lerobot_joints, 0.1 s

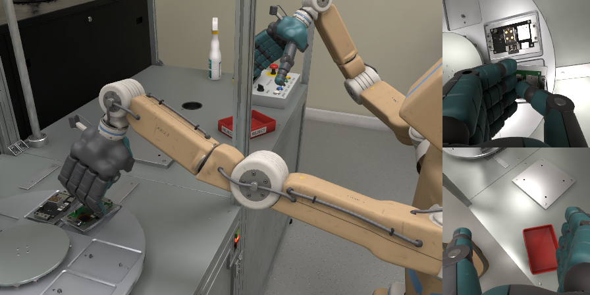R joints 74 75 87 101 -105 80, 602 -346 253, 45 51 -73, 72 -69 -4, 156, tips 0 -96 181, 43 93 184, 14 93 184, -14 93 184, -43 93 184. L joints 106 22 22 9 -95 85, 856 232 90, 35 12 -93, -13 -98 -18, 0, tips 0 13 179, 43 -9 183, 14 -9 183, -14 -9 183, -43 -9 183. Torso joints 209. Camera 295 903 665, 30 -83 -47, -94 -34 1
{"right_j1.pos": 73.6, "right_j2.pos": 74.6, "right_j3.pos": 86.8, "right_j4.pos": 100.7, "right_j5.pos": -105.4, "right_j6.pos": 80.1, "right_grip.pos": 100, "right_thumb_x.pos": 0.0, "right_thumb_y.pos": -95.9, "right_thumb_z.pos": 180.6, "right_index_x.pos": 42.7, "right_index_y.pos": 92.9, "right_index_z.pos": 183.7, "right_middle_x.pos": 14.2, "right_middle_y.pos": 92.9, "right_middle_z.pos": 183.7, "right_ring_x.pos": -14.2, "right_ring_y.pos": 92.9, "right_ring_z.pos": 183.7, "right_little_x.pos": -42.7, "right_little_y.pos": 92.9, "right_little_z.pos": 183.7, "left_j1.pos": 106.0, "left_j2.pos": 22.3, "left_j3.pos": 21.9, "left_j4.pos": 9.1, "left_j5.pos": -95.5, "left_j6.pos": 84.7, "left_grip.pos": 0, "left_thumb_x.pos": 0.0, "left_thumb_y.pos": 12.6, "left_thumb_z.pos": 179.4, "left_index_x.pos": 42.7, "left_index_y.pos": -9.1, "left_index_z.pos": 183.0, "left_middle_x.pos": 14.2, "left_middle_y.pos": -9.1, "left_middle_z.pos": 182.9, "left_ring_x.pos": -14.2, "left_ring_y.pos": -9.2, "left_ring_z.pos": 183.0, "left_little_x.pos": -42.7, "left_little_y.pos": -9.1, "left_little_z.pos": 182.9, "t1.pos": 208.7}

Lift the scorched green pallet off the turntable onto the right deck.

{"right_j1.pos": 73.7, "right_j2.pos": 74.6, "right_j3.pos": 86.7, "right_j4.pos": 100.7, "right_j5.pos": -105.5, "right_j6.pos": 80.1, "right_grip.pos": 100, "right_thumb_x.pos": 0.0, "right_thumb_y.pos": -95.8, "right_thumb_z.pos": 180.6, "right_index_x.pos": 42.7, "right_index_y.pos": 92.8, "right_index_z.pos": 183.7, "right_middle_x.pos": 14.2, "right_middle_y.pos": 92.8, "right_middle_z.pos": 183.7, "right_ring_x.pos": -14.2, "right_ring_y.pos": 92.8, "right_ring_z.pos": 183.7, "right_little_x.pos": -42.7, "right_little_y.pos": 92.8, "right_little_z.pos": 183.7, "left_j1.pos": 105.8, "left_j2.pos": 22.3, "left_j3.pos": 21.7, "left_j4.pos": 9.2, "left_j5.pos": -95.1, "left_j6.pos": 84.9, "left_grip.pos": 0, "left_thumb_x.pos": 0.0, "left_thumb_y.pos": -6.2, "left_thumb_z.pos": 169.6, "left_index_x.pos": 42.7, "left_index_y.pos": -1.7, "left_index_z.pos": 179.7, "left_middle_x.pos": 14.2, "left_middle_y.pos": -1.7, "left_middle_z.pos": 179.7, "left_ring_x.pos": -14.2, "left_ring_y.pos": -1.8, "left_ring_z.pos": 179.7, "left_little_x.pos": -42.7, "left_little_y.pos": -1.7, "left_little_z.pos": 179.7, "t1.pos": 208.4}
